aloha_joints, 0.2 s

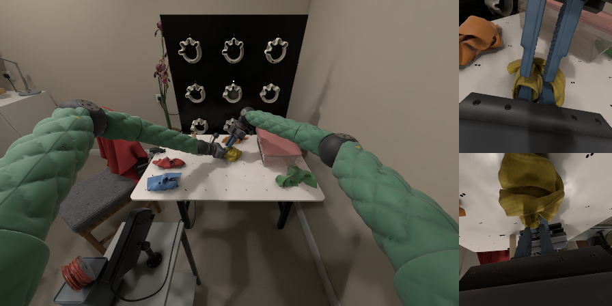R joints 80 14 -87 51 -62 79 94, 970 40 84, -27 53 -81, -89 -45 0, 16. L joints 95 25 -132 78 -127 -20 43, 972 23 32, 41 -81 -42, -89 -45 0, 13. Torso joints 643. Base. Head 2 36. Camera 155 4 636, 80 3 -60, 4 -100 0
[1.657, 0.444, -2.312, 1.363, -2.220, -0.343, 0.749, 0.12, 1.395, 0.251, -1.524, 0.898, -1.080, 1.373, 1.648, 0.14, 0.643, 0.000, 0.000, 0.000, 0.035, 0.630]

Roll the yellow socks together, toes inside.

[1.657, 0.444, -2.312, 1.363, -2.220, -0.343, 0.749, 0.12, 1.389, 0.261, -1.514, 0.941, -1.070, 1.358, 1.674, 0.14, 0.643, 0.000, 0.000, 0.000, 0.034, 0.628]
